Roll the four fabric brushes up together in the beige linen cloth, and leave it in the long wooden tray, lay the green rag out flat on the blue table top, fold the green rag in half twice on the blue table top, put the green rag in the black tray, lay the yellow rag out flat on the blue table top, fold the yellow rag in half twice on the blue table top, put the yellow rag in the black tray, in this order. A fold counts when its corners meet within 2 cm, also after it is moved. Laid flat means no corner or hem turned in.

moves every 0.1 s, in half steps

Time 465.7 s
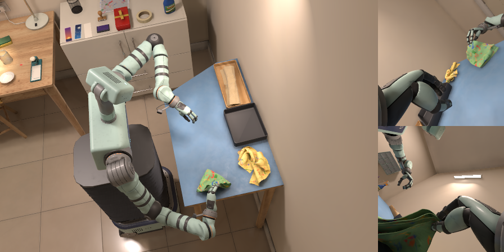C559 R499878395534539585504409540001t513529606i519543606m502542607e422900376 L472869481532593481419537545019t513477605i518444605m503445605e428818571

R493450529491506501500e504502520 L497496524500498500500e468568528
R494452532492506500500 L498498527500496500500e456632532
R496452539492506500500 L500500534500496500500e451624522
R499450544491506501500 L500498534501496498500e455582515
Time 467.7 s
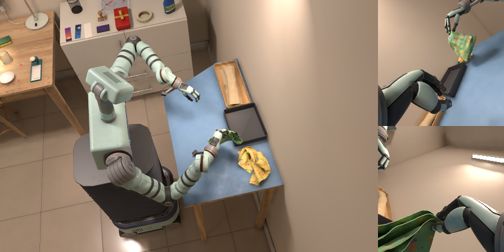C559 R514847449554560559525422557001t513529606i519543606m502541607e441893391 L476870513535593486414538534019t513477605i518444605m503445605e396834587

R521490553498508499500e526484517 L507500525500496500500
R524492551498508499500e528482517 L509500526500496500500
R524490551499508502500e528480519 L511500526502496501500
R524490551499508502500e528478519 L511500526502496501500
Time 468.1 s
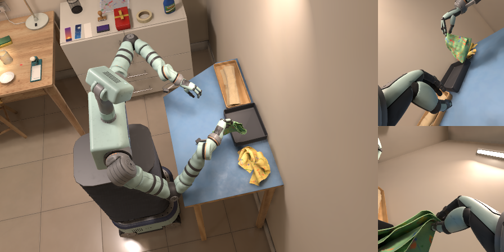C559 R519846461557561555529423556001t513529606i519543606m502541607e447889395 L479870520535593487413537532019t513477605i518444605m503445605e393832588

R526492552498508499500e527478521 L511500526500496500500
R523494547498506499500e526478518 L509500524500496500500
R520496542500506500500e525478514 L510500522500496500500
R518496535500506500500e521480513 L507498517
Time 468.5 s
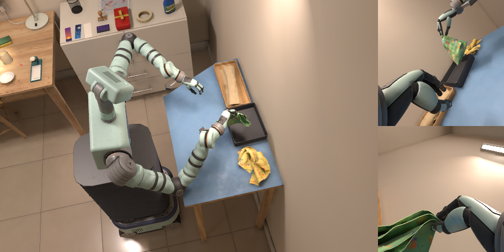C559 R524845471560562551532423556001t513529606i519543606m502541607e453884399 L481871525535593488412537529019t513477605i518444605m503445605e392830588

R515496526e515484511 L505498512501498498500
R507496513500502500500e508490507 L503498505
R499496504 L500496500
hold
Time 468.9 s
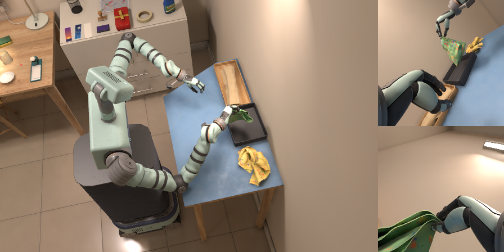C559 R527845476561562549534424555001t513528606i519543606m502541607e455882400 L482871528536593489412538528019t513477605i518444605m503445605e391830588

hold
hold
hold
R499496496
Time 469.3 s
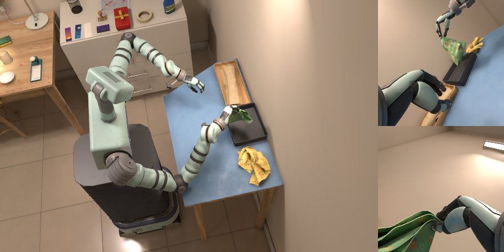C559 R527845476561562549534424555001t513528606i519543606m502541607e455882400 L482871528536593489412538528019t513477605i518444605m503445605e391830588

R500498494 L498498493
R498498493
hold
L499496497
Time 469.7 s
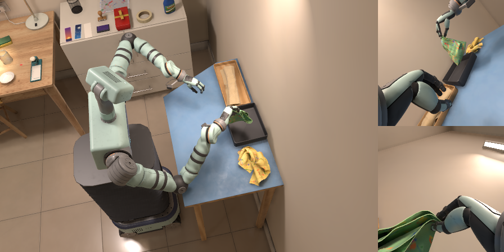C559 R527845476561562549534424555001t513528606i519543606m502541607e455882400 L482871527536593489412538528019t513477605i518444605m503445605e391830588

hold
hold
hold
hold
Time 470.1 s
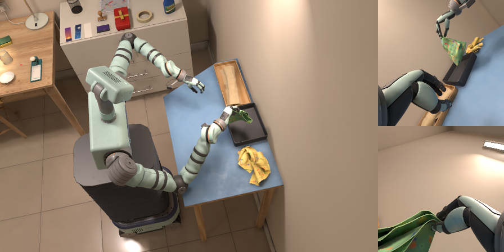C559 R527845476561562549534424555001t513528606i519543606m502541607e455882400 L483871527536593489412538528019t513477605i518444605m503445605e391830588

hold
hold
hold
hold
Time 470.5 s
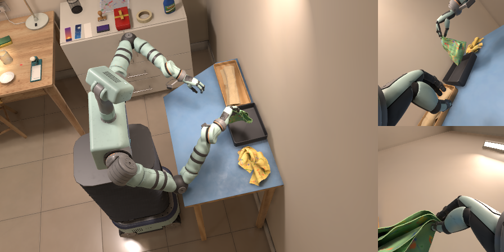C559 R527845476561562549534424555001t513528606i519543606m502541607e455882400 L483871527536593489412538528019t513477605i518444605m503445605e391830588

hold
hold
hold
hold
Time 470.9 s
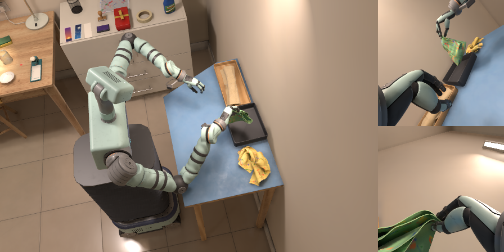C559 R527845476561562549534424555001t513528606i519543606m502541607e455882400 L483871527536593489412538528019t513477605i518444605m503445605e391830588

hold
hold
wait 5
R500496500
R506496506500504500500
